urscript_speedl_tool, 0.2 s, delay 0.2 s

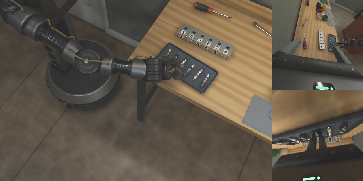R 193 1059 620, 49 69 53, -74 0 68, 9. L 199 724 1026, 59 56 -59, -64 -13 -76, 110. Camera 1081, -1 91 42, 100 1 0

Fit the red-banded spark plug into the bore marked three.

speedl(in_tool([-0.093, 0.019, -0.073, 0.09, -0.03, 0.95]), a=5) # right
rq_move(255) # right
speedl(in_tool([0.000, 0.000, 0.000, 0.00, 0.00, 0.00]), a=5) # left
rq_move(0) # left
